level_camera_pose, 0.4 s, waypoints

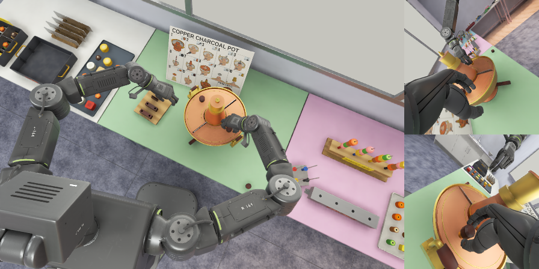R 122 1038 309, 1 100 0, -85 1 53, 31, tips 12 18 104, 20 61 105, 6 61 105, -9 34 55, -18 33 50. L -149 964 411, 9 100 -2, -95 9 30, 37, tips 13 -15 104, 20 -64 105, 6 -65 105, -8 -33 55, -18 -33 50. Base. Camera 1228, 0 96 26, 100 0 0
R531759327501600500415501553031t500500500i500500500m500500500r500500500l500500500 L463741353509600498405509530037t500500500i500500500m500500500r500500500l500500500 B500500500

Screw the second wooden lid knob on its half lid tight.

R530759327500600500400500500031i500499500l500500499 L463741353509600497405509530037
